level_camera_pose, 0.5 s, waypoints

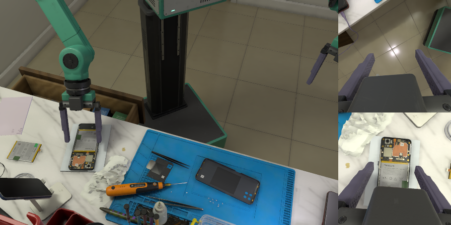R -246 735 512, -1 87 -50, -100 0 2, 80. L 417 591 571, -10 99 -10, -72 -1 69, 80. Camera 786, 0 77 64, 100 0 0
R438684378499587450400500502080 L604648393490599490428499569080

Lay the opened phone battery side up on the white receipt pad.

R439667378499587450400500501080
